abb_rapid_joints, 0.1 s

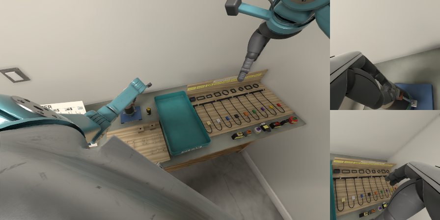R joints 90 5 -63 95 51 -112 73, 458 21 577, 0 0 -100, 100 0 0, 96, tips 15 -12 123, 21 106 124, 4 106 125. L joints 17 28 -4 71 -11 -83 85, 423 527 158, 1 4 -100, -6 -100 -4, 0, tips 16 -35 124, 16 -56 125, 7 -44 64. Torso joints 592. Base. Camera 76 40 782, 51 33 -79, 55 -84 0
T_ROB_R: MoveAbsJ [89.8,4.8,-62.6,94.5,51.3,-111.5,72.8], vmax, fine, tool0;
T_ROB_R: g_MoveTo 96.0;
T_ROB_R: Set_thumb [15.0,-12.0,123.1];
T_ROB_R: Set_index [21.2,105.6,124.3];
T_ROB_R: Set_middle [4.0,106.3,125.3];
T_ROB_L: MoveAbsJ [16.9,27.7,-4.3,71.1,-11.2,-82.8,85.1], vmax, fine, tool0;
T_ROB_L: g_MoveTo 0.0;
T_ROB_L: Set_thumb [15.6,-35.1,124.1];
T_ROB_L: Set_index [16.1,-55.6,125.4];
T_ROB_L: Set_middle [6.7,-44.2,64.1];
Set_torso [592.3];
Set_base [0.0,0.0,0.0];

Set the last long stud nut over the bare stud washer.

T_ROB_R: MoveAbsJ [89.8,4.7,-62.6,94.5,51.3,-111.5,72.8], vmax, fine, tool0;
T_ROB_L: MoveAbsJ [15.3,28.9,-4.5,72.8,-9.4,-80.7,81.8], vmax, fine, tool0;
T_ROB_L: Set_thumb [16.1,-42.1,122.1];
T_ROB_L: Set_index [16.9,-49.4,123.4];
T_ROB_L: Set_middle [6.7,-44.2,63.9];
Set_base [0.0,0.1,0.0];
